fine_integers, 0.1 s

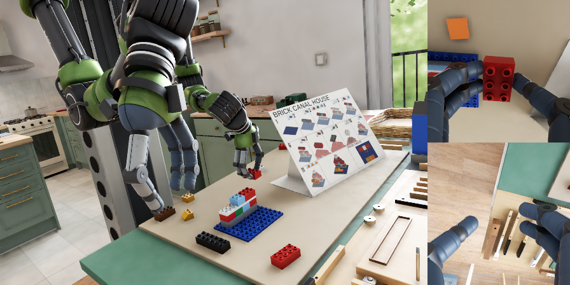R 600 -319 316, 0 0 -100, -33 94 0, 45, tips 0 -32 145, 12 30 146, -12 31 146. L 324 177 111, -1 1 -100, 6 100 1, 25, tips 0 21 144, 12 -22 146, -12 -22 146. Base. Camera 921 -531 467, -70 67 -25, 71 68 -17
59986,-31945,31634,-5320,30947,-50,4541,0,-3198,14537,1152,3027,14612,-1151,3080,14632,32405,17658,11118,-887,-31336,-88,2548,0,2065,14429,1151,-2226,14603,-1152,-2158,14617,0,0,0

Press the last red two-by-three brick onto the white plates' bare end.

60012,-31957,31629,-5320,30947,-30,4539,0,-3168,14470,1152,3028,14609,-1152,3103,14632,33078,13936,14474,-6575,-30612,76,1079,0,-260,13422,1151,-369,13942,-1152,-171,13932,6,-13,-1
